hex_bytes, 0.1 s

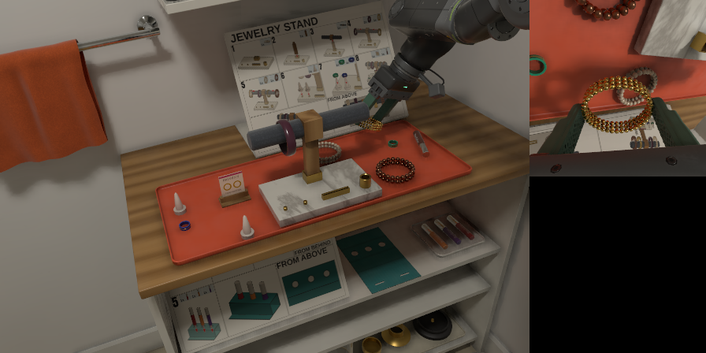R 178 480 897, -57 82 5, -66 -42 -63, 71. Base. Camera 569, -6 56 83, 99 11 0

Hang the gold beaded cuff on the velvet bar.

7DF8487A874D7C587A6D2800800800
